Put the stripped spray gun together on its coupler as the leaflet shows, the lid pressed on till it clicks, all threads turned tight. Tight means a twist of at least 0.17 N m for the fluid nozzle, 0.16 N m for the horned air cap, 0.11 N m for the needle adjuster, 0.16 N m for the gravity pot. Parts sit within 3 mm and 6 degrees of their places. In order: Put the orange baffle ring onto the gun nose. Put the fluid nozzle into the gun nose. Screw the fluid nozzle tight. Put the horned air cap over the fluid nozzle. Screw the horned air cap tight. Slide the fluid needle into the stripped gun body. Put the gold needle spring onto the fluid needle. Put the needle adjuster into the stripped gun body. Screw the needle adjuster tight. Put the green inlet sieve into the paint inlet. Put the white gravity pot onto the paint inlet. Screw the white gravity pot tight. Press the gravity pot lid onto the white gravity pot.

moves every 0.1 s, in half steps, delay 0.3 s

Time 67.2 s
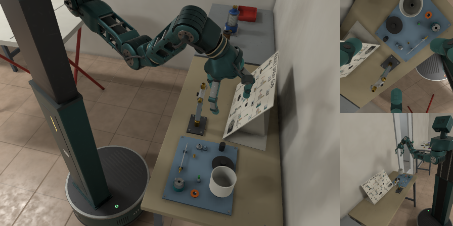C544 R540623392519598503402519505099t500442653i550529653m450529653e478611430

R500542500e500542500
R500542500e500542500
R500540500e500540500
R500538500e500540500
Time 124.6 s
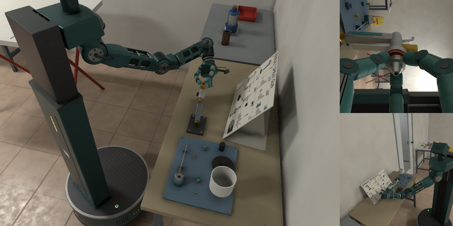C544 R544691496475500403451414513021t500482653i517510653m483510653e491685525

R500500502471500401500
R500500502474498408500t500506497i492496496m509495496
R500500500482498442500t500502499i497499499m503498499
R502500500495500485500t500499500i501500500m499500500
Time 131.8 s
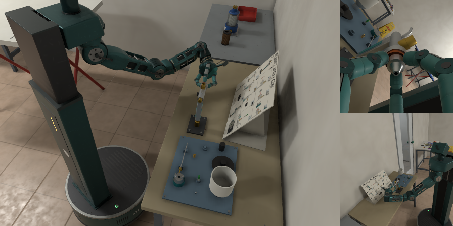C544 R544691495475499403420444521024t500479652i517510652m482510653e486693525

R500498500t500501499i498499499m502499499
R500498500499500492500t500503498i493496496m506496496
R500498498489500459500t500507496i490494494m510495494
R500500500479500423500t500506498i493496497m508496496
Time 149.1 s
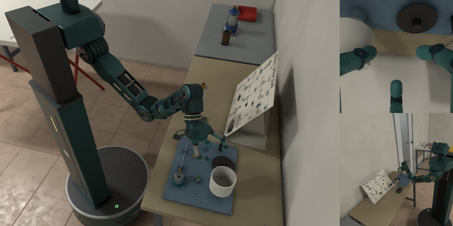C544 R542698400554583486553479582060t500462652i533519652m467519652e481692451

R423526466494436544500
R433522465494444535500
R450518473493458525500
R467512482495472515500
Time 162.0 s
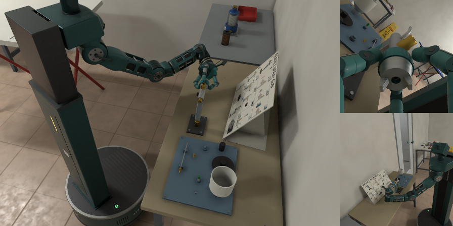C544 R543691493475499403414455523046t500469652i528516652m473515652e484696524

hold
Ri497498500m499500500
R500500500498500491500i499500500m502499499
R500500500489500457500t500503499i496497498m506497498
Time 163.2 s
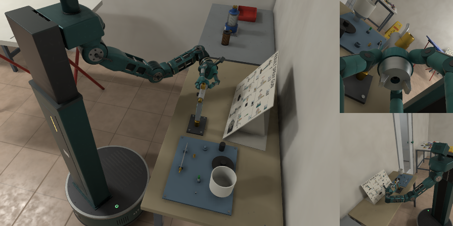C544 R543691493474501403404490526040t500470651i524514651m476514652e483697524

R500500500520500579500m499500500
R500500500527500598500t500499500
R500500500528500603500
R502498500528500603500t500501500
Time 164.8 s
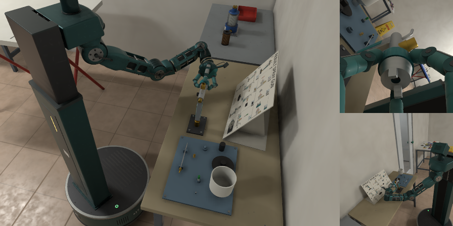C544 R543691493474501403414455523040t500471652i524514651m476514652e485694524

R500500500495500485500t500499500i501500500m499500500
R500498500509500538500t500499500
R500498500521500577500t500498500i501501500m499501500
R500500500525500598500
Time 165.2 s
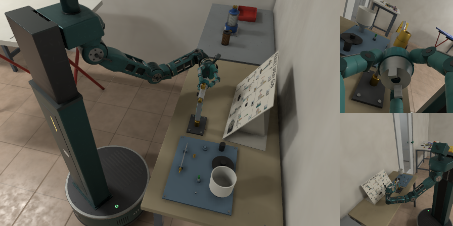C544 R543691493475500403403508525041t500470652i525514651m475514652e482699524

R500500500528500603500t500499500i501501500
R500500500528500603500m499501500
R502498500527500594500t500502500i499500501m502499500
R500500498517500560500t500504501i497498501m504498501
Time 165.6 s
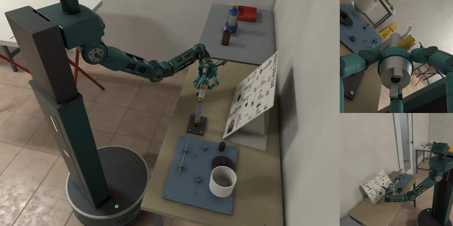C544 R543691493475499403414455523045t500468652i526515652m474515652e484696524

R500498500m504498500
Rt500501500i499499500m502499500
R500498500499502492500t500503498i495497497m505497497
R500500498489502459500t500507497i491495496m510495496
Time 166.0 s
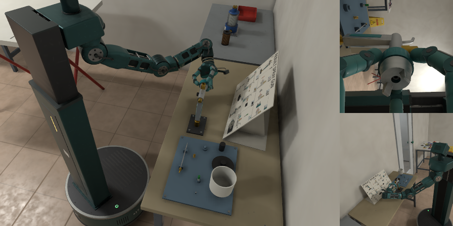C544 R543691493476499403451414513043t500470653i526515653m475515653e490688524

R500500500479500423500t500508497i490494496m511494495
R500500502473498402500
R500500502472498397500
R500500502470500397500
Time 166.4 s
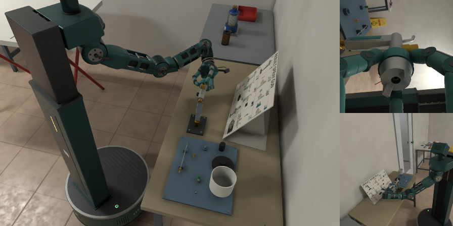C544 R543691493474500403436425517040t500471652i524514652m475514652e489689524

R500500502473500406500
R502500502483498440500
R502500502492498476500
hold
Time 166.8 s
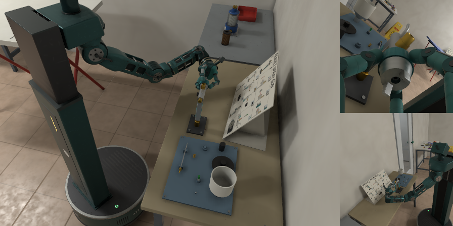C544 R543691493474500403405481525040t500471652i524514652m476514652e483698524

hold
Rt500505498i493496498m508495497
R500498500502500509500t500502499i498499499m503498499
R500498500512502543500t500499500i501500500m499500500
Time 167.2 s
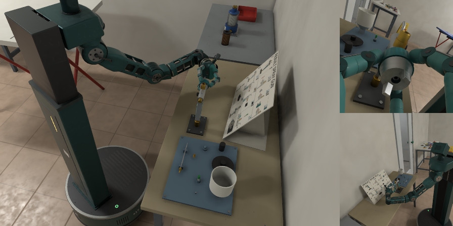C544 R543691493475500403404510525040t500471652i524514652m476514652e482699523

R500500500522502579500t500499500
R500500500527500598500t500498500i502501500m498501500
R500500500528500603500t500498500i502501500
R500498500528500601500
R502500500527500594500t500502500i498499500m502499500
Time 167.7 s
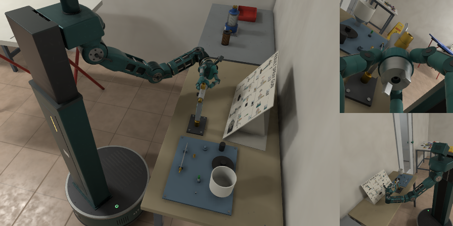C544 R543691493474500403405481525043t500470652i525515652m474515652e483697524

R500500500519500560500t500504500i496498500m504498500
R500498500508500524500t500504500
Rt500501500i499500500m501499500
R500498500498500491500t500503499i495497498m505497498
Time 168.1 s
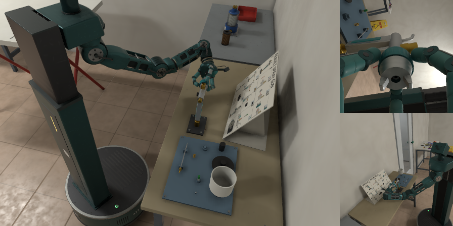C544 R543691494475499403442420516046t500468652i527515652m473515652e489690524

R500500498489502457500t500507497i491495496m509495496
R500500500480500421500t500509497i489494496m511494495
R500500500473500402500
R500500500472500399500
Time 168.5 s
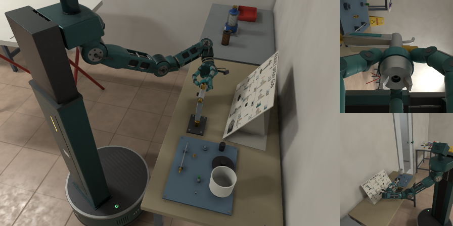C544 R543691494475500403450415513043t500470653i525515652m475515653e490688524

R500500500472500399500
R500500500473498406500t500506498i493496497m508495497
R500500500483498440500t500502499i498499499m503498499
R500500500495500485500t500499500i501500500m499500500
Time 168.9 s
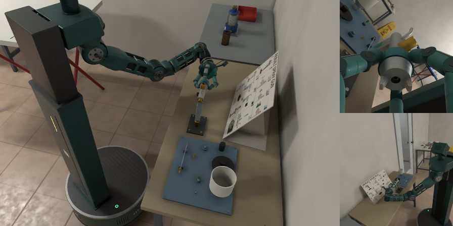C544 R543691493474500403410463524041t500471652i524514652m475514652e484696524

R500500500509502538500t500498500
R500500500521500577500t500498500i501501500m499501500
R500500500527500596500t500498500i502501500m499501500
R500498500528500603500t500499500
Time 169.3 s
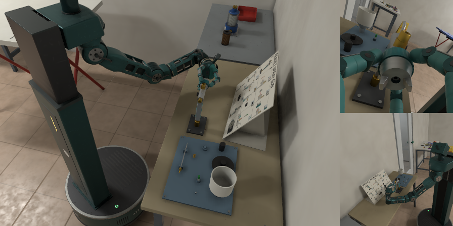C544 R543691493475500403403507525043t500470652i525515652m474515652e482699524

R500498500528500603500
R500500500527500594500t500502500i499499500m502499500
R500500500517500560500t500504500i497498500m504498500
hold
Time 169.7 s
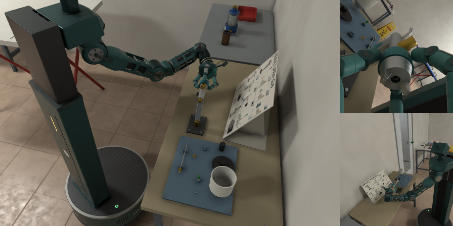C544 R543691493475499403418446522046t500468652i527516652m473516652e485694524

R500500500t500499500i497498500m501500500
R500498500499500492500t500502499i496498498m504498498
R500498498489500457500t500506498i493496497m508495497
R500500500480500421500t500509497i490494496m511493495
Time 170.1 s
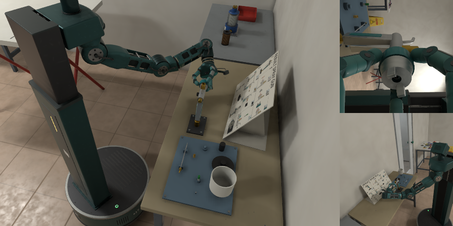C544 R543691493475499403451414513043t500470652i526515652m475514653e490688524

R500500500473500402500
R500500500472500399500
R500500500472500399500
R500500500473500406500t500505498i493496498m508495497
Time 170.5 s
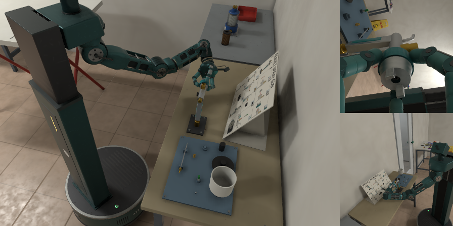C544 R543691493475500403429432518041t500471652i524514651m476514652e487692524

R500500500483498440500t500502499i498499499m503498499
R500500500495498485500t500499500i501500500m499500500
R500500500509500538500t500499500i501501500
R500500500521502577500t500498500i501501500m499501500
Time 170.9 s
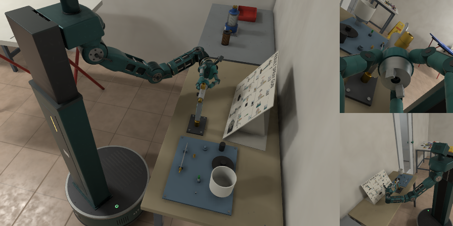C544 R543691493474500403403498526040t500471652i524514651m476514652e482698524

R500500500527500598500
R500500500528500603500
R500498500528500603500
R502498500526500594500t500501501i499499501m502499500
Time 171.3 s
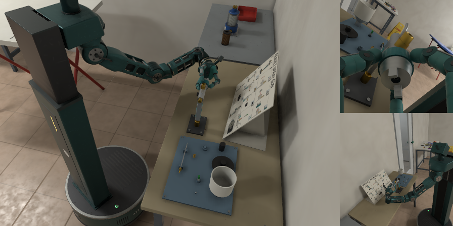C544 R543691493475500403405481525044t500469652i526515652m474515652e483698524

R502500500517500560500t500503501i497498501m504498500
R500500500
Ri499500500m501500500
R500498498499502492500t500503499i495497498m504497498
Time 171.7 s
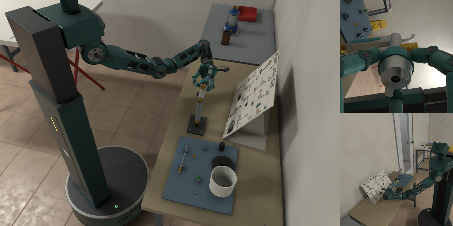C544 R543691493475499403442420516045t500468652i526515652m474515652e489690524

R500498498489500457500t500506497i491495496m508495496
R500500500480500421500t500509496i488493495m511493495
R498500500473500402500t500508497i490494496
R500500500472500399500
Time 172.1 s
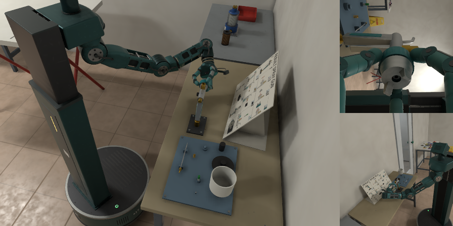C544 R543691493475500403450415513042t500470653i525515653m475514653e490688524

R500500502472500399500
R500500502473498406500t500506498i493496497m508495497
R500500500483498440500t500502499i497499499m503498499
R500500500495498483500t500499500i501500500m499500500
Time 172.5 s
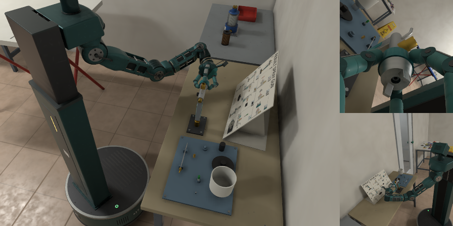C544 R543691493474500403410463524040t500471652i524514652m476514652e484696524

R500500500510500536500t500498500i501501500
R500500500520502579500t500498500i502501500m499501500
R500498500525500598500t500498500m498501500
R500500500528500603500
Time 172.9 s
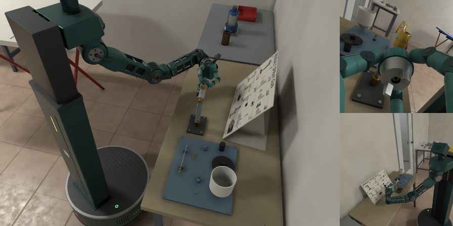C544 R543691493475500403403507525042t500470652i525514652m475515652e482699523

R500500500528500601500i502501500
R500498500527500594500t500502500i498499500m502499500
R500498500517500560500t500504500i496498500m504498500
R500498500508500524500
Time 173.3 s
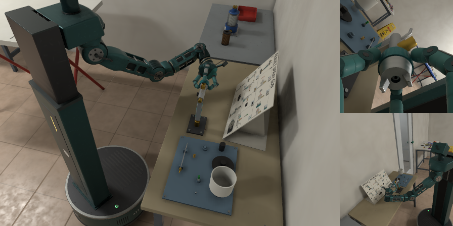C544 R543691493475499403418446522046t500468652i527515652m473516652e485695524

R500500500t500500501i499500500m501500500
R500500500498502491500t500503499i495497498m504497498
R500500498489502457500t500507497i491495496m509495496
R500500500480500421500t500508497i490494496m510494496
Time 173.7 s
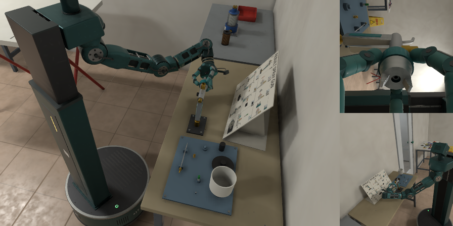C544 R543691493475499403451414513042t500470652i525515652m475515652e490688524

R500500500473498404500
R500500500472500399500
R500500500472500399500
R500500500473498406500
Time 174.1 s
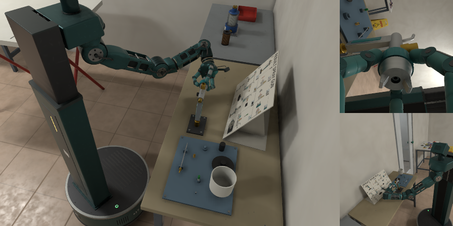C544 R543691493474500403430431519040t500471652i524514652m476514652e487692524

R502500502481498440500
R502500502492498476500
R502500500499500496500
hold
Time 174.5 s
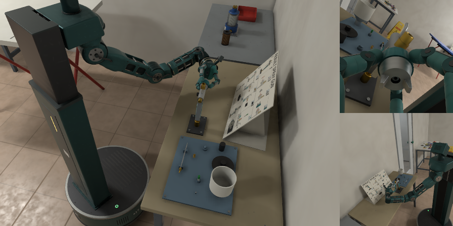C544 R543691493474500403403498526040t500471652i524514652m476514652e482698523

hold
Rt500505498i493496497m507496497
R500500500502500509500t500502499i498499499m502499499
R500500500512500543500t500499500i501500500m499500500
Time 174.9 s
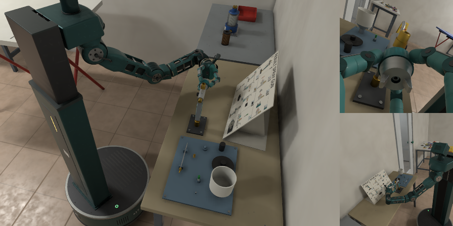C544 R543691493475500403404510525040t500471652i524514652m476514652e482699523

R500500500522500579500t500499500i501501500
R500498500527500598500t500498500i501501500m498501500
R500500500528500603500i501501500
R500500500528500603500
R502500500527500596500t500501501i499499501m501499501
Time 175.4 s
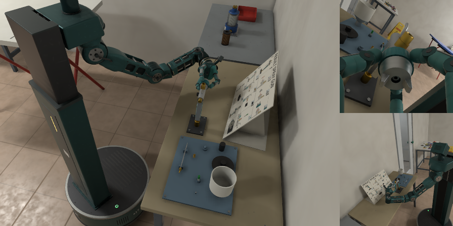C544 R543691493475500403405481525043t500470652i525515652m474515652e483698524

R502498500517500560500t500503501i497498501m503498501
R500498500t500504500i501500500
Rt500501499i498499499m501499499
R498498500499502492500t500503499i494496498m505497498
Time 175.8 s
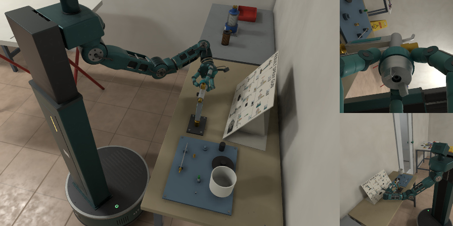C544 R543691493475499403442420515046t500468652i527515652m473515652e489690524

R500500498489502459500t500507497i490494496m509495496
R500500500479500423500t500509497i489494496m511494496
R500500500473498402500
R500500500472498397500
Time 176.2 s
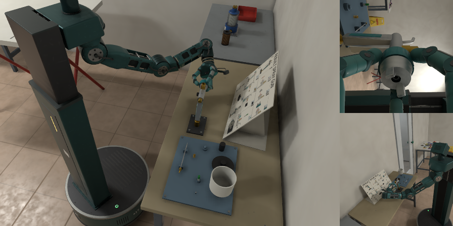C544 R543691493475500403449415513043t500470652i525515652m475515652e490688524

R500500500472500399500
R500500500473500406500t500506498i493496497m508495497
R500500500483498440500t500502499i498499499m503498499
R500500500495498483500t500499500i501500500m499500500
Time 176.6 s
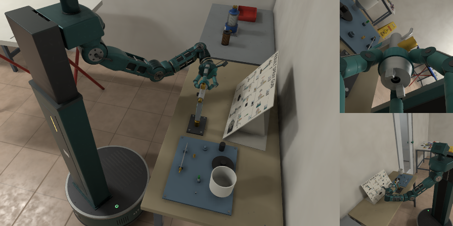C544 R543691493475500403410463523040t500471652i524514652m475514652e484696524

R500500500510500536500t500498500i501501500
R500500500520502579500t500498500i501501500m499501500
R500500500527500598500t500498500i502501500m498501500
R500500500528500603500
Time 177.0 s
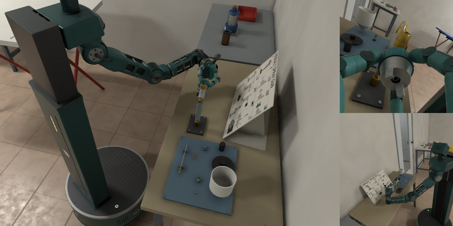C544 R543691493475500403403507525042t500470652i525515652m475515652e482699523

R500498500528500603500
R502498500527500594500t500502500i498499500m502499500
R502498500517500560500t500504500i496498500m504498500
hold
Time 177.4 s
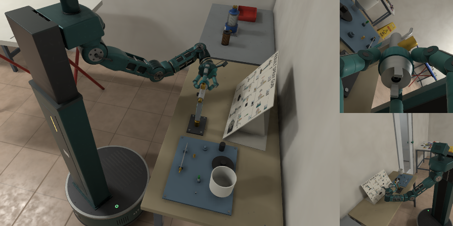C544 R543691493475499403418446522047t500467652i527516652m473516652e485695524

Rt500499500i500500501m501500500
R498500500499500492500t500502499i496498498m505497498
R498500498489500457500t500506498i492495496m509495496
R500500500480500421500t500508498i489494496m511494496
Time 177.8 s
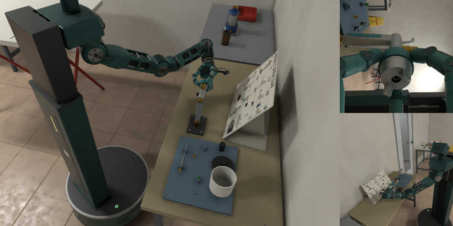C544 R543691493475499403451414513043t500470652i525515652m474515653e490688524

R500500500473500402500
R500500500472500399500
R500500500472500399500
R500500500473500406500t500505498i493496497m508496497
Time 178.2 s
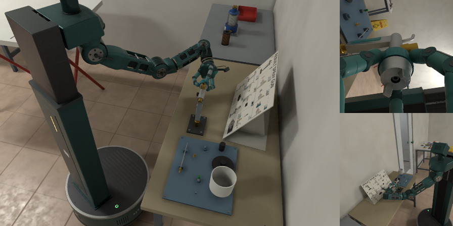C544 R543691493475500403429432518041t500470652i524514652m476514652e487692524

R500500500483498440500t500502499i498499499m503498499
R500500500495498483500t500499500i501500500m499500500
R500500500510500536500t500498500i501501500
R500500500520502579500t500498500i501501500m499501500
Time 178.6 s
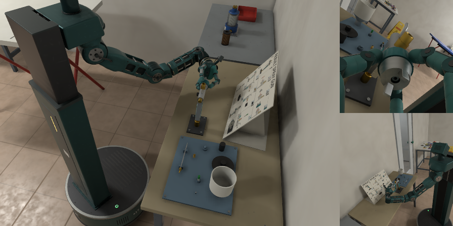C544 R543691493474500403403498526040t500471652i524514652m475514652e482698524

R500500500527500598500t500498500i502501500m499501500
R500500500528500603500
R502498500528500603500
R502498498527500594500t500501500i498499500m502499500
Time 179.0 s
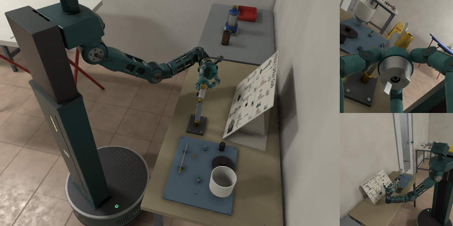C544 R543691493474500403405481525044t500468652i526515652m474515652e483698524

R500500498517500560500t500504500i496498500m504498500
R500500500
Rt500504501i501500500m499500500
R500498500500500490500t500499500i499499499m501499499
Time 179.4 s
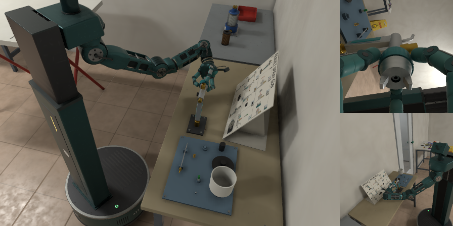C544 R543691493475499403442420516046t500467652i527515652m474515652e489690524

R500500500489500457500t500503499i494497498m506496498
R500500500479500423500t500506497i490494496m511494496
R498500500473500404500t500509497i489494496m513493495
R500500500472500397500
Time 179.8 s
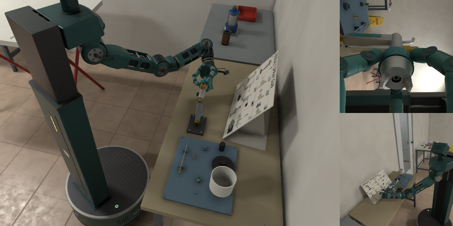C544 R543691493475500403449415513043t500470653i526515652m474515653e490688524

R500500502470500397500
R500500502473498406500t500506498i493496498m509495497
R500500500483498440500t500502499i498499499m503498499
R502500500495498483500t500499500i501500500m499500500
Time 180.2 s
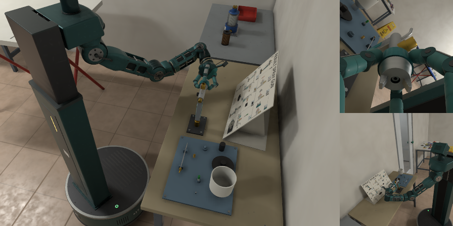C544 R543691493474500403410463524040t500471652i524514652m476514652e484696524

R500500500510500536500t500498500i501501500
R500500500520500579500t500498500i501501500m499501500
R500500500527500598500t500498500i501501500m499501500
R500500500528500603500
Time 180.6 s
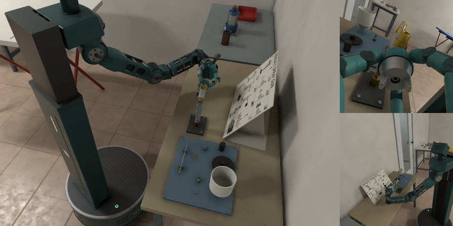C544 R543691493475500403403507525042t500470652i525514652m475515652e482699523

R500500500528500601500
R502500500525500596500t500502501i498499501m503498500
R502498500517500562500t500504501i497498501m504498500
R500498500t500504500i501500500
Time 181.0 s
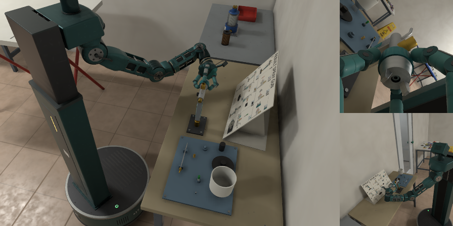C544 R543691493475500403418446521046t500468652i526515652m473515653e485695524

Rt500501499i498499499m502499499
R500500498498502489500t500504498i493496497m506496497
R500500498489502457500t500508497i489494496m510494496
R500500500479500423500t500509497i489493496m512493495
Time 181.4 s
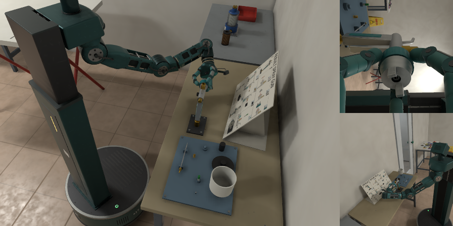C544 R543691493476499403451414513043t500470653i526515653m475515653e490688524

R500500500473498404500
R500500500472498397500
R500500500472500397500
R500500500474500406500
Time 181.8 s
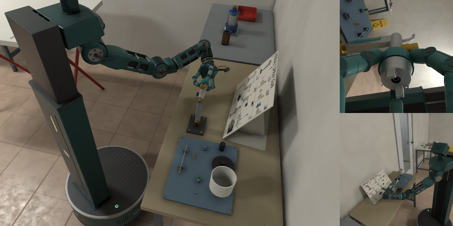C544 R543691493474500403430431519040t500471652i524514652m476514652e487692524

R500500502483498440500
R500500502492498476500
hold
hold
